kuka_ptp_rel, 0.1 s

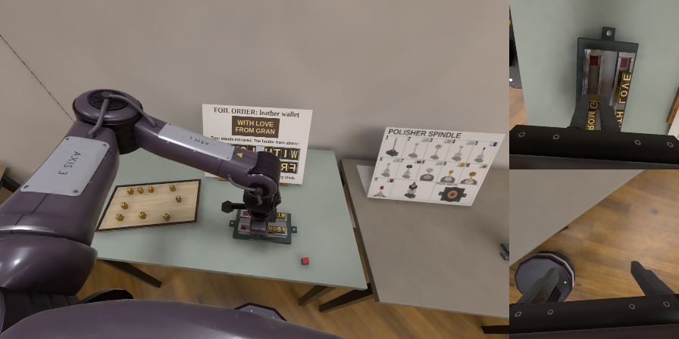R joints 6 16 69 98 1 -114 -48, 223 -641 85, 0 0 -100, -39 -92 0, 110. L joints 94 21 -111 112 -71 -12 95, 396 50 79, 14 2 -99, 99 9 14, 16. Torso joints 796. Base. Head 11 49. Camera 131 13 655, 64 13 -75, 20 -98 0

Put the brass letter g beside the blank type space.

L: PTP_REL {A1 -0.29, A2 -0.13, A3 -0.19, A4 -0.21, A5 0.22, A6 -0.30, A7 -0.09}
L: GRIP(0.0)
